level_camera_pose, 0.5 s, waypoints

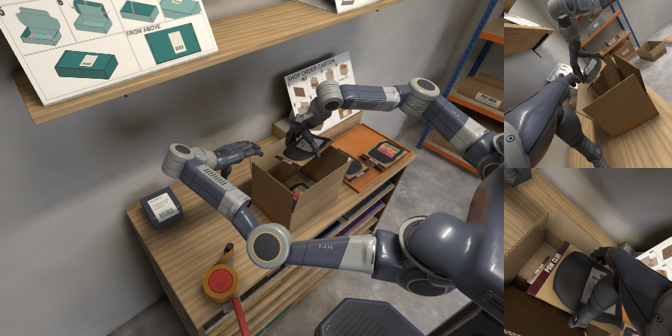R 174 671 768, 18 96 -20, -62 27 73, 96, tips 15 -19 119, 21 113 120, 4 112 122, -12 112 119, -28 106 101. L -30 650 635, 29 93 23, -72 37 -58, 96, tips 15 36 106, 21 -129 107, 4 -130 108, -12 -131 104, -31 -125 83. Base. Camera 932, 0 70 71, 100 0 0
R544668442518596480438527573096t500500500i500500500m500500500r500500500l500500500 L492662409529593523428537442096t500500500i500500500m500500500r500500500l500500500 B500500500

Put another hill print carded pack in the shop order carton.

R543704440519596479440528575096t498512503i500490503m500496501r500494502l500501500 L493662409r499499500
